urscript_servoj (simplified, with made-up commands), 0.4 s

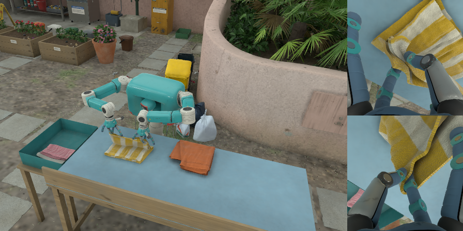R joints 81 40 -59 97 90 -102 65, 473 -116 945, -7 0 -100, 99 12 -7, 0, tips 0 -4 124, 76 0 122, 0 4 127, -75 0 122. L joints 97 47 -83 107 103 -80 -96, 435 119 933, -6 -3 -100, 99 13 -7, 4, tips 0 7 124, 75 0 122, 0 -11 125, -78 0 121. Torso joints 394. Base. Camera 1709 849 2095, -78 -32 -54, -41 91 5
right: servoj([1.4071, 0.6988, -1.0243, 1.6863, 1.5697, -1.7796, 1.1320])
right: rq_move(255)
right: set_thumb([0.000, -0.004, 0.124])
right: set_index([0.076, 0.000, 0.122])
right: set_middle([0.000, 0.004, 0.127])
right: set_ring([-0.075, 0.000, 0.122])
left: servoj([1.6961, 0.8277, -1.4545, 1.8592, 1.7976, -1.3939, -1.6683])
left: rq_move(247)
left: set_thumb([0.000, 0.007, 0.124])
left: set_index([0.075, 0.000, 0.122])
left: set_middle([0.000, -0.011, 0.125])
left: set_ring([-0.078, 0.000, 0.121])
set_torso([0.394])
set_base([0.000, 0.000, 0.0000])

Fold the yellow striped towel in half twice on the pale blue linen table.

right: servoj([1.4456, 0.7329, -1.0539, 1.7212, 1.6093, -1.7525, 1.1530])
right: set_thumb([0.000, 0.022, 0.104])
right: set_index([0.075, 0.000, 0.122])
right: set_middle([0.000, -0.037, 0.094])
right: set_ring([-0.076, 0.000, 0.122])
left: servoj([1.7309, 0.8413, -1.4668, 1.8879, 1.8098, -1.3877, -1.6477])
left: rq_move(255)
left: set_thumb([0.000, -0.019, 0.105])
left: set_middle([0.000, 0.025, 0.094])
set_torso([0.388])
set_base([0.000, 0.000, -0.0001])
